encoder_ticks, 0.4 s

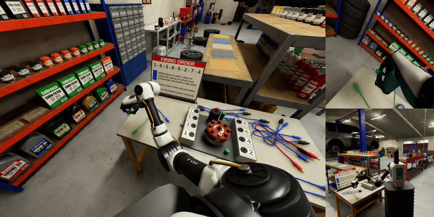R joints 37 0 96 37 -97 -33, 577 -108 167, 9 19 -98, 62 76 20, 0, tips 18 36 106, 19 56 108, 6 46 63, -10 44 56, -22 42 51. Torso joints 365. Base. Head -30 42. Camera 78 -45 651, 62 -37 -69, -50 -87 1
2474,2048,3142,2473,949,1669,0,18,36,106,19,56,108,6,46,63,-10,44,56,-22,42,51,365,0,0,2048,1707,2527

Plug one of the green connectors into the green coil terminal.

2497,2116,3305,2585,868,1609,0,21,58,91,24,35,91,6,46,63,-10,44,55,-22,41,51,365,0,0,2048,1707,2527
